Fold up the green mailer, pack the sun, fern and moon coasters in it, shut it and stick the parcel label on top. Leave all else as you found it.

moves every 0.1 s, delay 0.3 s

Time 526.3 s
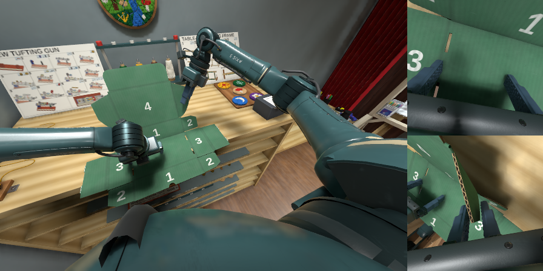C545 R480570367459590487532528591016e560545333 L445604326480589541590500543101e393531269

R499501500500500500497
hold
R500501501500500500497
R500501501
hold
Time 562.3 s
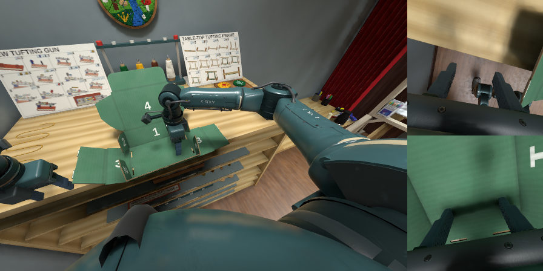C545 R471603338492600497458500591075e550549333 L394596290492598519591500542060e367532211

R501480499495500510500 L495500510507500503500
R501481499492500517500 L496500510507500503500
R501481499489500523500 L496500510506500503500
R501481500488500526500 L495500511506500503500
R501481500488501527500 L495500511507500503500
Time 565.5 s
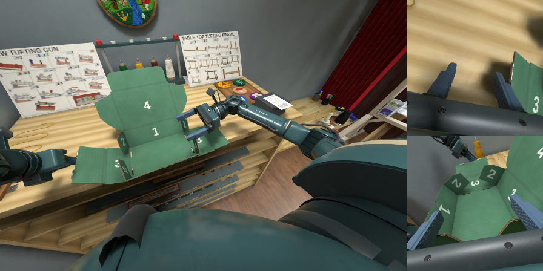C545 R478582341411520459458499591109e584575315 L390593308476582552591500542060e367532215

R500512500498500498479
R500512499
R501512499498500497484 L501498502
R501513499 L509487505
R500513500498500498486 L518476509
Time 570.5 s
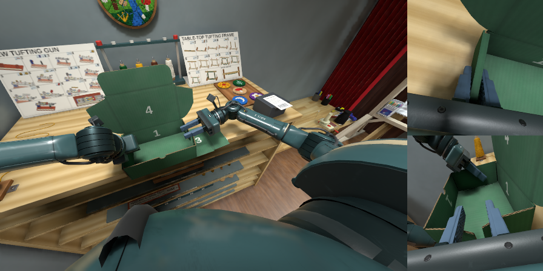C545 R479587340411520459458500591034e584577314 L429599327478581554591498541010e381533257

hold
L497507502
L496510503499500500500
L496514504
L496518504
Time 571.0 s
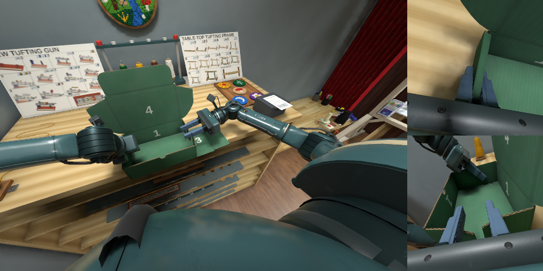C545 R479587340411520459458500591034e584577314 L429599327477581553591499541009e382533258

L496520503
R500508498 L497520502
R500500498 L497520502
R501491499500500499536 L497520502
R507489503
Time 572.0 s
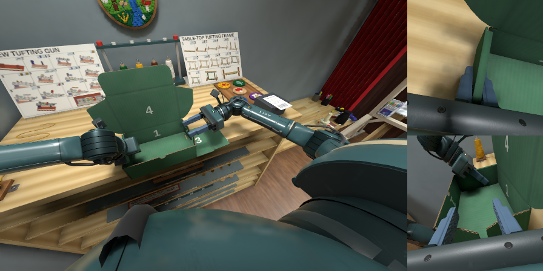C545 R484583342412523459458500591065e588573314 L429602328477582553592500540009e382535258

R519504511505500488500
R518507511505500488500
R514512509505501488500
R510518507505501488500
R503522503505500488500
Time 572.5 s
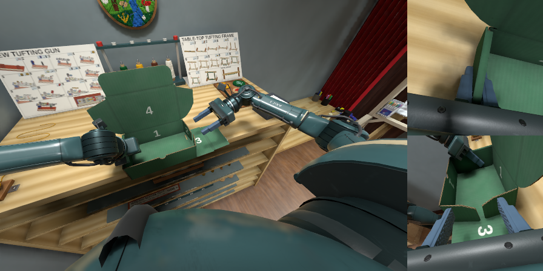C545 R495584347418543463459500591070e593565315 L429602328477582553592500540009e382535259

R499523502504500489500
R497515501503500493500
hold
hold
hold
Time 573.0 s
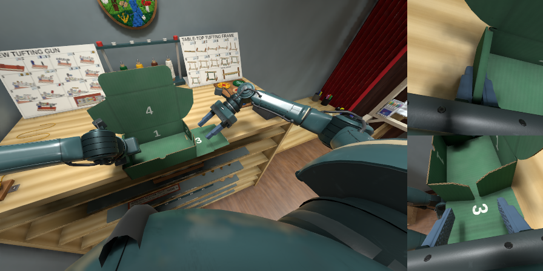C545 R498593348427561468459500591070e593563316 L429602328477582553592500540009e382535258

hold
hold
R498503504
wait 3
R491503498 L497514502
R483504494499500499505 L497510502
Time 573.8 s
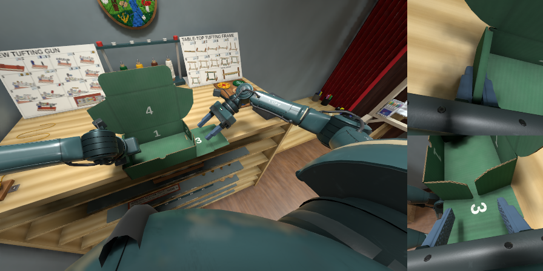C545 R497594349428561468459499591070e592563316 L429602328477582553592500540009e382535258

R474504490 L497509502
R470502489500501500510
R469501488
R472501489500500500514
R474501490
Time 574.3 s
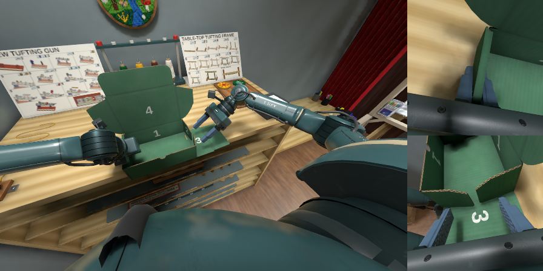C545 R490594345428562468459500591080e588565318 L429602328477582553592500540009e382535258

R476501490500500500516
R476501490
R478502492
R486502495
hold
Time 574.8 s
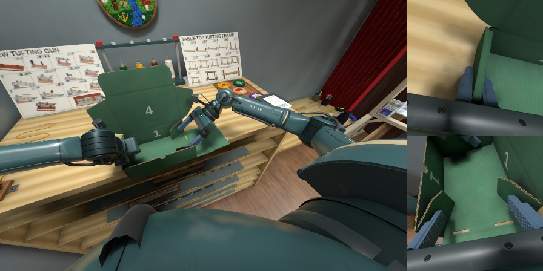C545 R476594339428562469460499592110e581567321 L429602328478582553592500540009e382535258

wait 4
R500501501
hold
hold
R509501504500500500490 L497508502
R518501508500500500490 L497507502
R523501511499500500479
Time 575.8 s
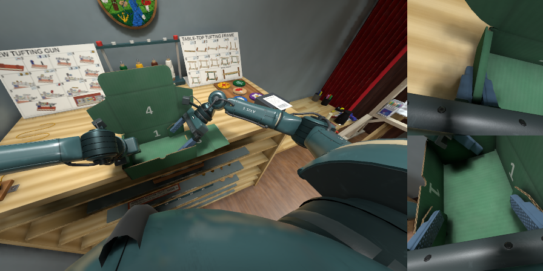C545 R472594337428561469460500592110e579568322 L429602328478582553592499540009e382535258

R522501511499500500490
R523501512500500500477
R526501513500500500480
R529501514
R530500513501498500460
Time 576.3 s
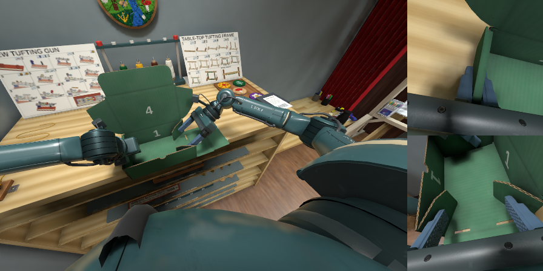C545 R481594341428561468460500592089e586566319 L429602328478582553592500540009e382535258

R528497510509492500460
R526495506517484500460
R525493504521480500460
R525493503522480500460
R525494502522480500466e513485496
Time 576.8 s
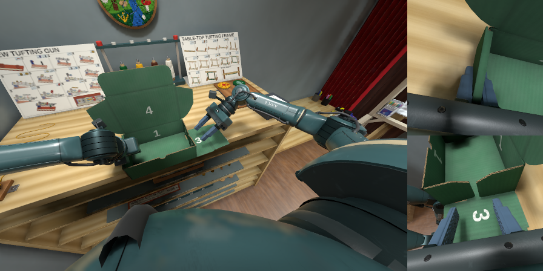C545 R496593347430564468453492588047e593563316 L429602328477582553592500540009e382535258

R526497503522480500500e514487494
R527498502522480501500
R527500501522480501500
R527501501522480500500
R526502501521479500500
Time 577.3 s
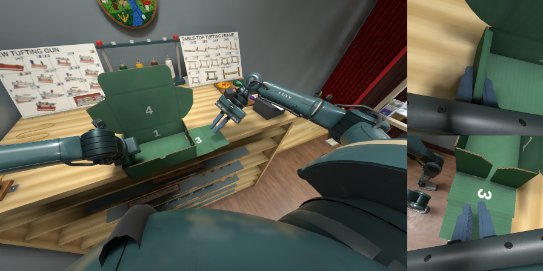C545 R510590348441576473426462555002e600556313 L429602328477582553592500540009e382534258

R526505500521479500500
R524508499522480500500
R519514497522480500500
R513519495521481500500
R507520495518484500500
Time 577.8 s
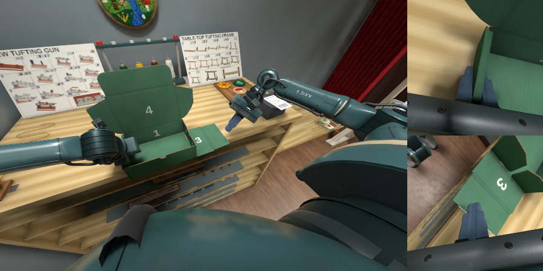C545 R525591348448584484414449506000e609550305 L429602328477582553592500540009e382534258

R503516496513488500500
R501509498507493500500
hold
hold
hold
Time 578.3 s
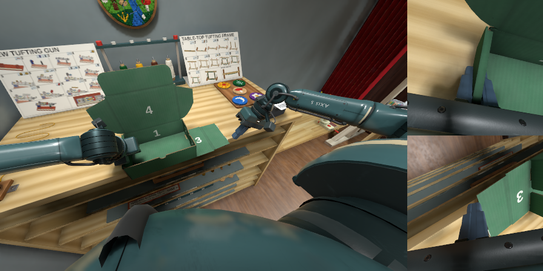C545 R530599345451587497419453466000e614546298 L429602328477582553592500540009e382534258

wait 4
R499511501
R498520501500499500500
R497522501
R496518499
R490510497
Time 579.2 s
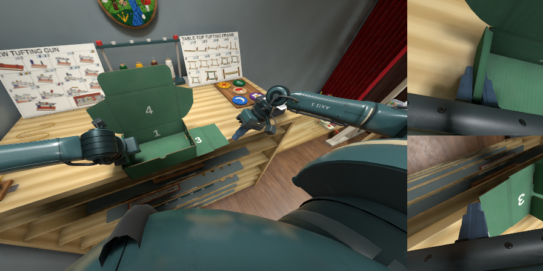C545 R530602345451587497419453465000e614548299 L429602328477582552592500540009e382534258

R486502495
R489488496
R494476499501500500500
R490467500505502498500
R486464502511504494512
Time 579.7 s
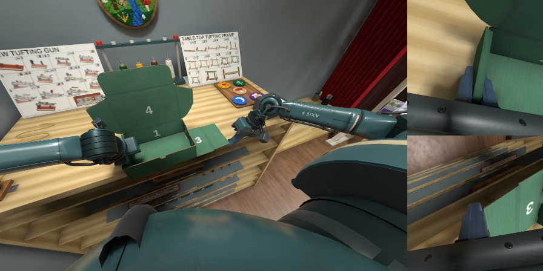C545 R526607343451587497419453464000e612550300 L429602328477582552592500540009e382534258

R481464506514504493500
R477466510515504493526
R472469513515503493500
R469471514516503492524e466511533
R466475514517503492500e459507535
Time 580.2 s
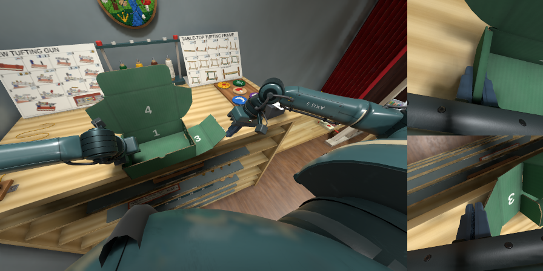C545 R520590345458590514414466461012e608550305 L428602328477582552591500541009e382534258

R464479514517502492520
R462484513516501492500
R461488512515501493519
R460496507510501496500
R463503502504501498519
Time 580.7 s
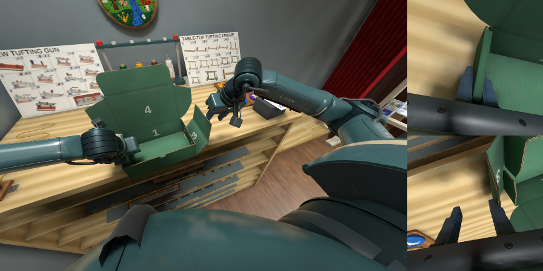C545 R504576351472586542409491459053e587554322 L428602328476582551591500542009e382534258

R470508498501500500500
R475512497501500500509
R478518495
R481523494
R488523495
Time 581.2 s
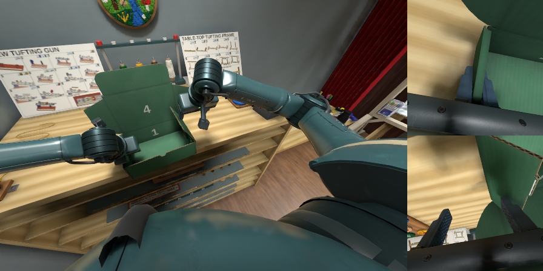C545 R486575352477582552409500459085e568556329 L428602328476582551591500542009e382534258

R495519498
R498516500
R499515501499500500492
R499516500
R499517500500500500474
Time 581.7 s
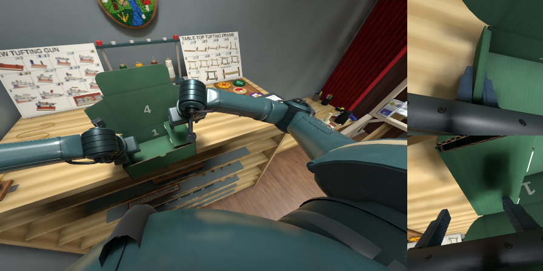C545 R480585350477582553409500459085e564561329 L428602328476582551591500542009e382534258

R498518500
R497518500500500499474e498511496
R497516499
R498515499500500500483
R500514500
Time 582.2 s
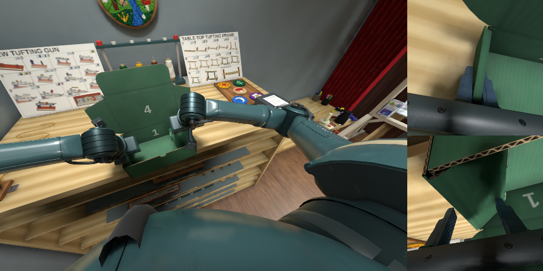C545 R479593350476582553409499459055e565565327 L428602328476582551591500541009e382534258

R501513501499500499490
R503509502499500499490
R503505502500500499490
R506504503500501499490
R507504504500501498490
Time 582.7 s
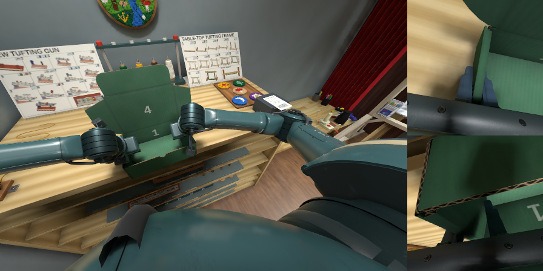C545 R479598350475582552409499459028e566567326 L428602328476582551591500541009e382535258

R507504504500501497490
R505504504500501496490
R504505503500501496491
R503505503500501496492
R503505502500502496492
